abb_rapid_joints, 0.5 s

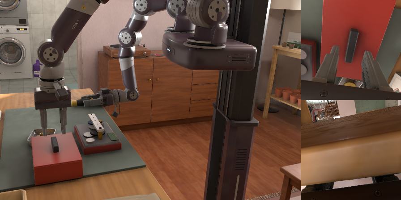R joints 28 91 50 49 -43 -93 -7, 471 -238 868, 97 25 -8, -25 97 0, 54. L joints 13 47 43 55 0 35 -87, 514 294 961, 1 1 -100, 96 26 1, 41. Torso joints 884. Base. Camera 352 1134 1331, -13 -94 -31, -99 12 4
T_ROB_R: MoveAbsJ [28.3,91.1,49.8,49.1,-42.5,-92.7,-6.6], vmax, fine, tool0;
T_ROB_R: g_MoveTo 54.1;
T_ROB_L: MoveAbsJ [13.0,46.8,42.5,54.6,-0.4,35.4,-87.3], vmax, fine, tool0;
T_ROB_L: g_MoveTo 40.6;
Set_torso [884.4];
Set_base [0.0,0.0,0.0];

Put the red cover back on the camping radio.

T_ROB_R: MoveAbsJ [32.9,84.4,55.0,54.8,-47.3,-95.1,-10.3], vmax, fine, tool0;
T_ROB_L: MoveAbsJ [13.4,50.9,41.9,52.3,0.4,34.4,-88.4], vmax, fine, tool0;
